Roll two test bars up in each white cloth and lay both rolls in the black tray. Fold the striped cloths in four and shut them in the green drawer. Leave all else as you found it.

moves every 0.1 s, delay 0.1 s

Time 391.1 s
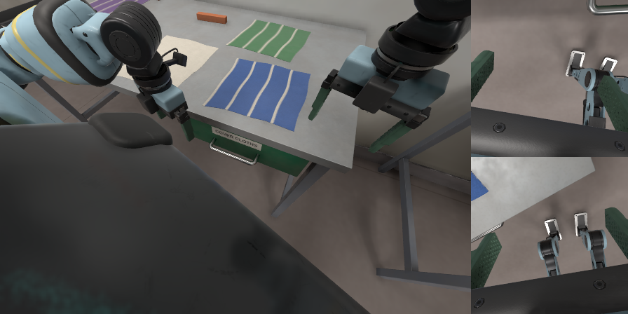C559 R552563302500600501576500434110e593519238 L460588327501600500576499435110e384544322 E541559

hold
E505490
E517465
E533432
E548400
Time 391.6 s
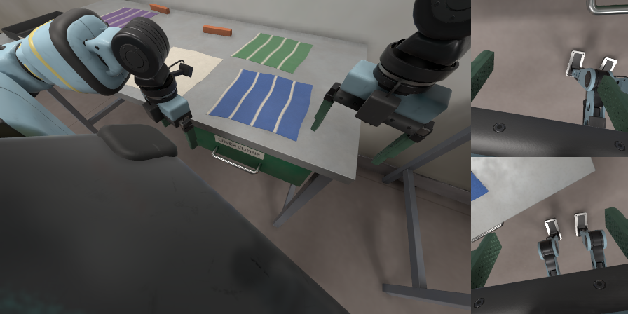C554 R554565299500600501573500432110e593521233 L464589327501600500573499432110e387546325 E543555

E557381
E558379
E551394
E536425
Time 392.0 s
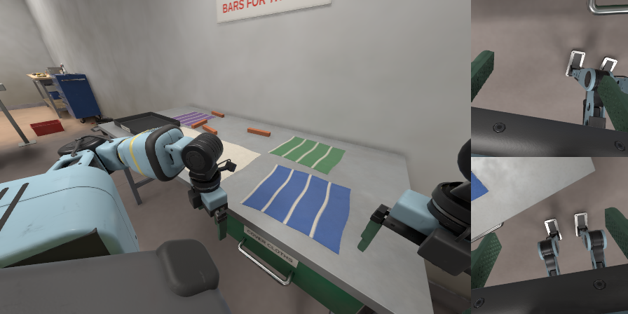C526 R568574280500600500555500416110e591530207 L487599329501600500555499417110e412555345 E557526

hold
hold
hold
hold
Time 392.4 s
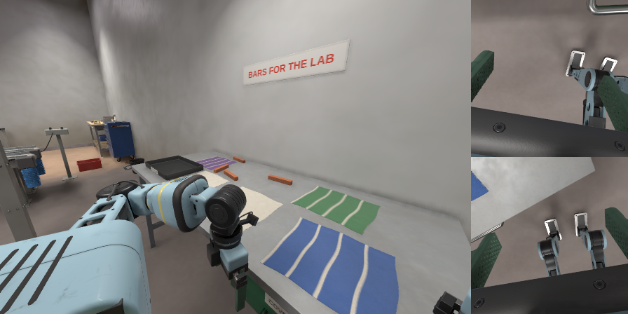C515 R573579273500600500547500412110e588535198 L496603329501600500547500412110e423560352 E562515

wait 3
R500498500 L500498500
R500493500e500505502 L500494500e499490500
R499486500e500505503 L500487500e498477499
R500481500e498499503 L500481500e497463499
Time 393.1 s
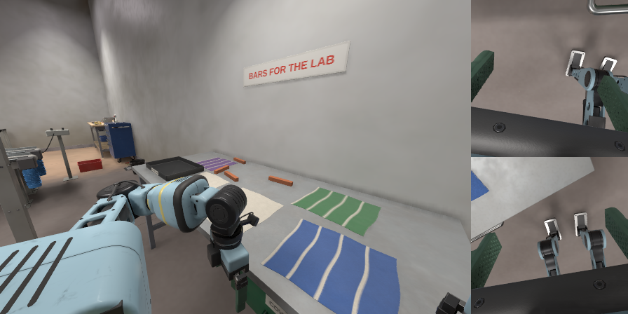C515 R573578273500600500547500412110e588536199 L497603329501600500547499412110e424559353 E562515

R500476500500500499500e496495503 L500476500e496457499
R500478500e496494503 L500478499e498458498
R499483500e497492502 L500483500500500499500e498467498
R500483500e497490501 L501482500e498466497
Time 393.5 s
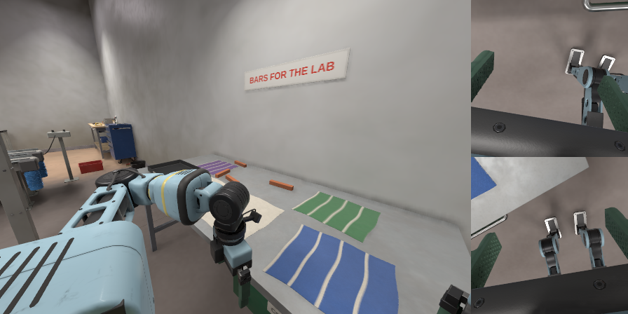C515 R575576274501600501547500412110e589542201 L499601330501600500547500412110e425549353 E562515

R500481501e497489502 L501481500e500466498
R500481500e497488502 L500481500e500466498
R500478500e496486501 L500478500e500465497
R500478500e496486501 L500478500e500466497
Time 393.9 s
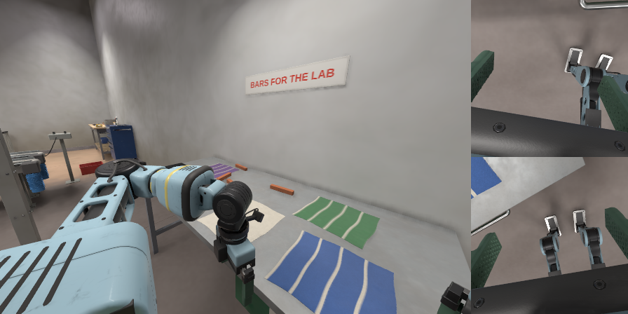C515 R577576275501600501547500411110e590546203 L501602332502600500547499412110e426543353 E562515

R500480500e496486501 L500479500e500469497
R500481500e496487501 L500481500e501471498
R500480500e496487502 L500480500e501469497
R500480501e495487502 L500480500e501469497
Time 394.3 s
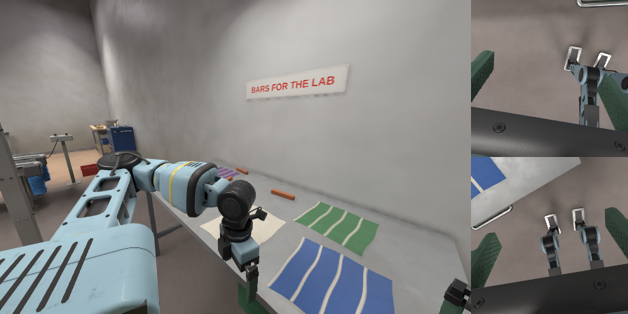C515 R579576276501600501546500411110e590549205 L503602333501600500547499412110e428538353 E562515

R500481500e495488502 L500480500e501469497
R500484500e495490502 L500483500e502468497
R500490500e494494501 L500489500500500501500e504470498
Re496502502 L499496500e504483500
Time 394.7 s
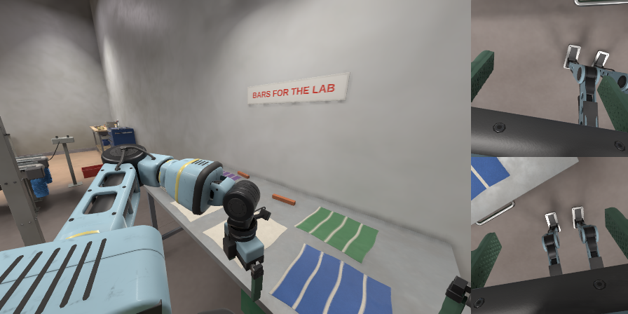C515 R582578278501600501546500411110e591553207 L506603334502600500547499412110e432533353 E562515

R500501501500500501500 Le500495500
R500502500 L500500500499500500500
hold
hold
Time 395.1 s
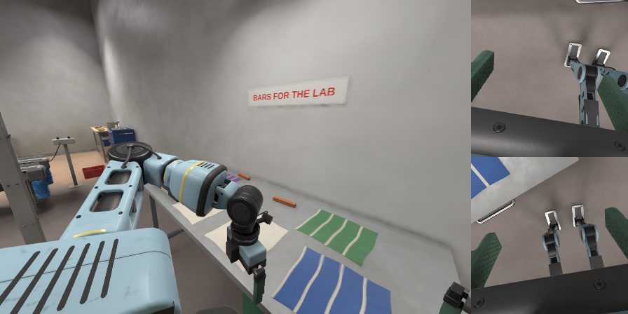C515 R583581279500600500546500411110e591558208 L507606335500600500547500412110e434532354 E562515

hold
L500500500
B500502500
B501505501
B501507502
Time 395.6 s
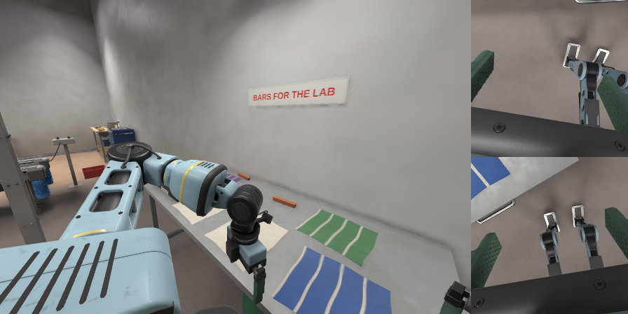C515 R583581279500600500547500411110e591557209 L507605335500600500547499412110e434533354 E562515

L500500501 B501508502
B501510502
B502512502
B502514503
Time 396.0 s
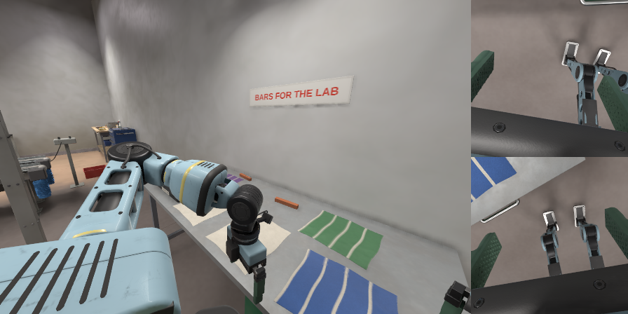C515 R583581279500600500546500411110e591557209 L507605335500600500547499412110e434532354 E562515

B503515503
B503517504
B503519504
B503521504
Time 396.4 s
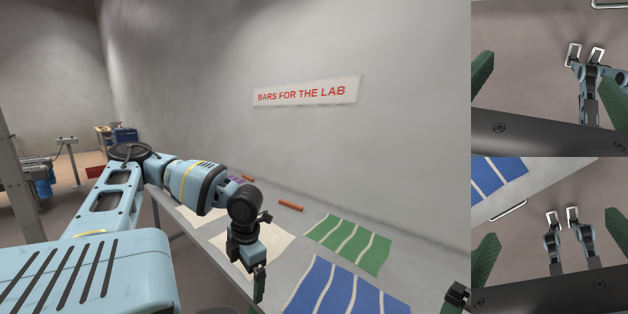C515 R583581279500600500546500411110e591557209 L507605335500600500547499412110e434532354 E562515

B503522505
B503524505
B503526505
B504527506
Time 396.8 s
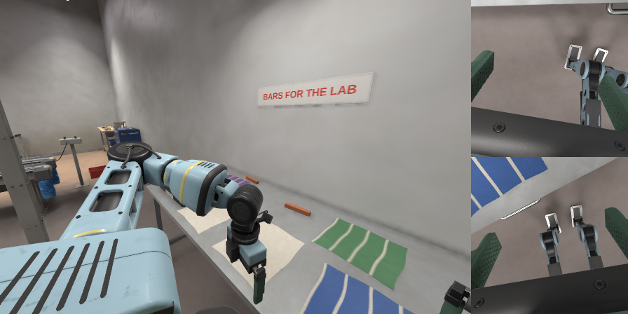C515 R583581279500600500546500411110e591557209 L507605335500600500547499412110e434532354 E562515

B504528507
B505530506
B505531506
B505532507
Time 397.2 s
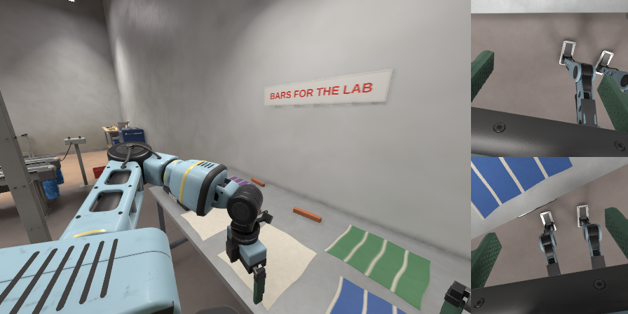C515 R583580279500600500546500411110e591557209 L507605335501600500547499412110e434532354 E562515

B504533507
B505535507
B505536508
B505536508
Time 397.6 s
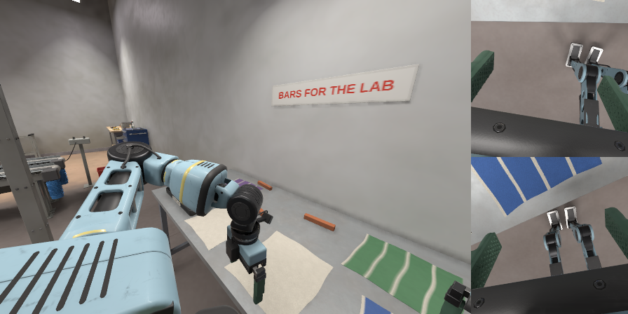C515 R583580279500600500546500411110e591557209 L507605335501600500547499412110e434533354 E562515

B505537508
B506538508
B506539508
B505539508
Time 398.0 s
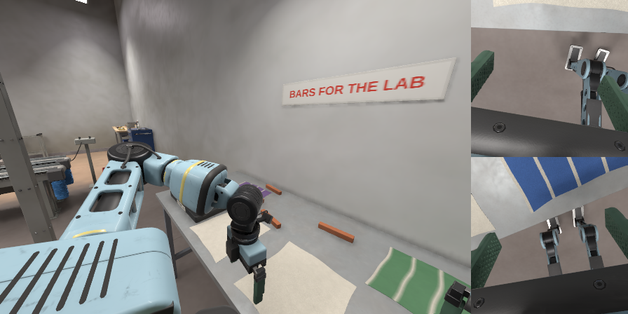C515 R583580279500600500546500411110e591557209 L507605335501600500547499412110e434533354 E562515

B505539508
B506540509
B506541509
B506541509
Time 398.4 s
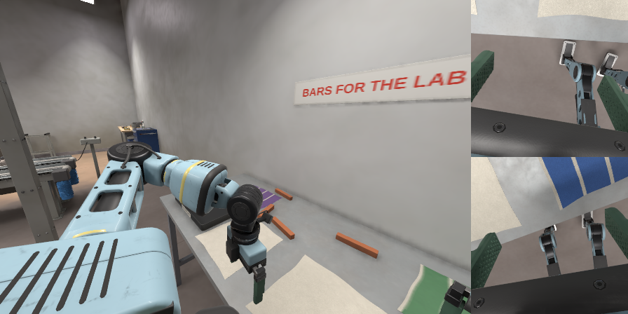C515 R583580279500600501546500411110e591557209 L507605335501600500547499412110e434533354 E562515

B506541508
B506540508
B505540508
B505540509
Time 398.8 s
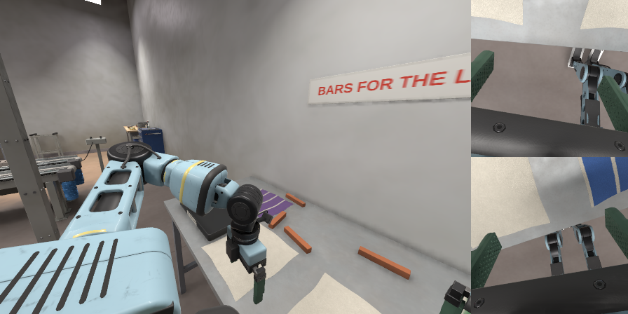C515 R583580279500600500546500411110e591557208 L507605335501600499547499412110e434532354 E562515

B506540509
B506540509
B506540508
B506539508
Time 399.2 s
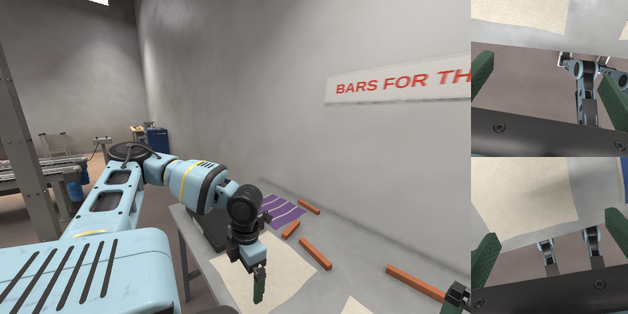C515 R583580279500600500546500411110e591557208 L507605335501600499547499412110e434532354 E562515

B505538508
B505537508
B505537508
B505536508
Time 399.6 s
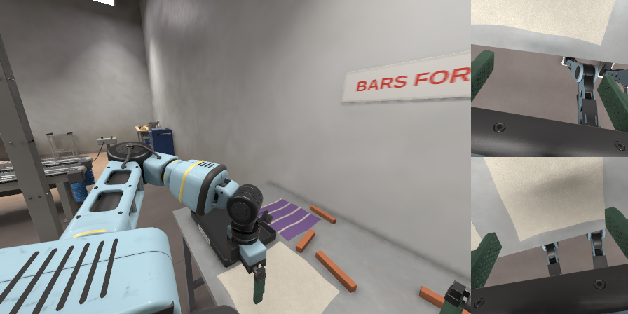C515 R583580279500600500546500411110e591557208 L507605335501600499547499412110e434533354 E562515

B505535507
B505534507
B505532507
B505531507
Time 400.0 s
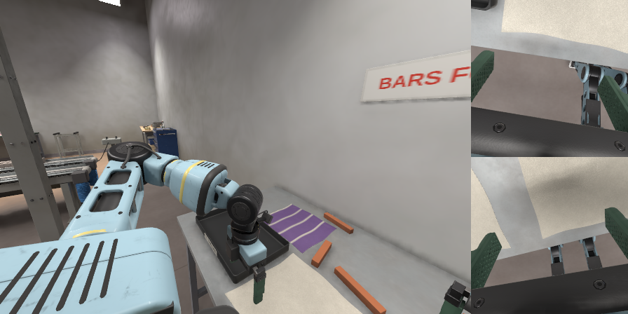C515 R583580279500600500546500411110e591557208 L507605335501600499547499412110e434532354 E562515

B504530506
B504529506
B504528506
B504526506
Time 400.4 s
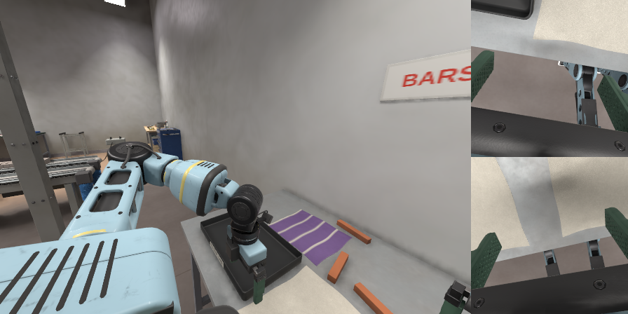C515 R583580279500600500546500411110e591557208 L507605335501600499547499412110e434532354 E562515

B504525505
B503523505
B503521504
B503520504
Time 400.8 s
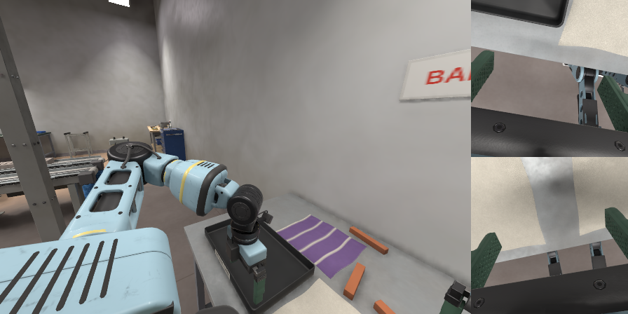C515 R583580279500600500546500411110e591557208 L507605335501600499547499412110e434532354 E562515

B503518504
B502516504
B502514503
B502513502
